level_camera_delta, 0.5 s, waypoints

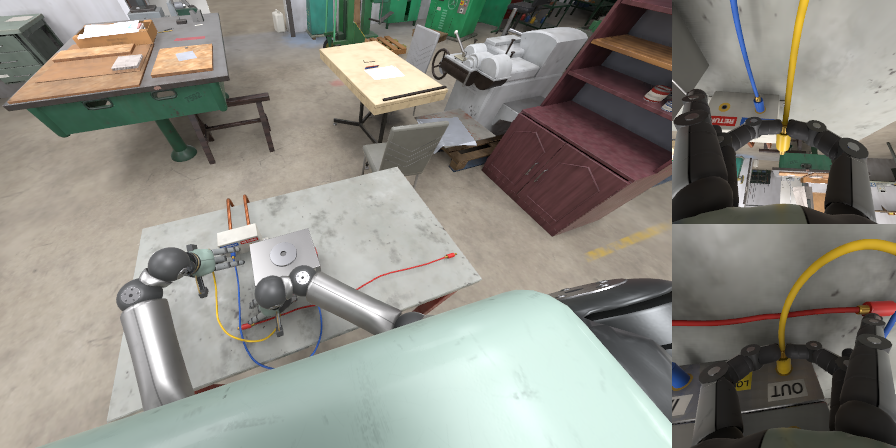R -191 756 209, -17 98 14, -93 -11 -35, 3, tips 0 -12 128, 23 89 140, 0 8 129, -23 79 144. L -404 672 320, -13 89 44, -95 1 -30, 2, tips 0 11 128, 23 -89 140, 0 -9 129, -23 -84 143. Base. Camera 777, 0 82 58, 100 0 0

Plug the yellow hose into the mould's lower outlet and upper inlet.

R500501500500500500497t500516489i500500500m500476482r500500500 L499501502500499500498t500485490i500500500m500525481r500500500 B500500500
